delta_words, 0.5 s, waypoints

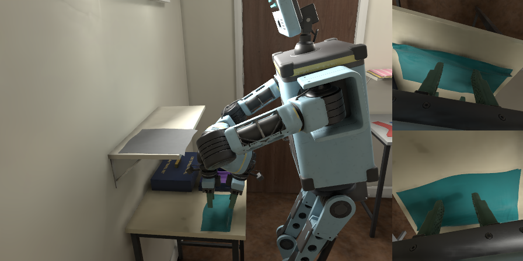R 10 699 1019, 0 100 -1, 16 1 99, 49. L 96 699 1005, -26 97 3, -16 -1 -99, 50. Base. Camera 751, -3 35 94, 100 8 0

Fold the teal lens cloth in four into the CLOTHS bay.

R left 6 down 38 away 2 cw 1 L left 6 down 36 away 3 tipright 1
